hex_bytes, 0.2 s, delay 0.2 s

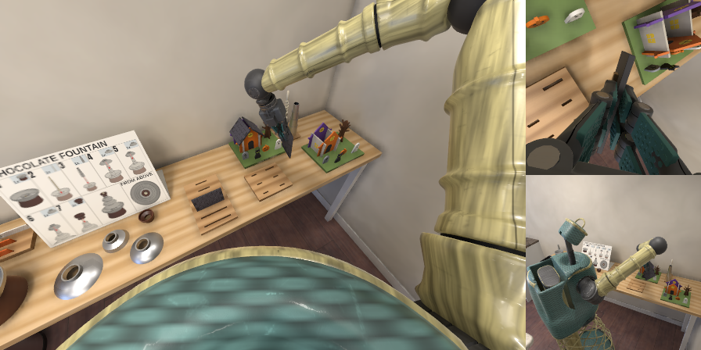R 87 490 603, 44 90 6, 88 -42 -23, 5. Base. Head -1 51. Camera 696, 0 78 63, 100 0 0

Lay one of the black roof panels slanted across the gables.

9429D98BC76889369CFFF800800800800800
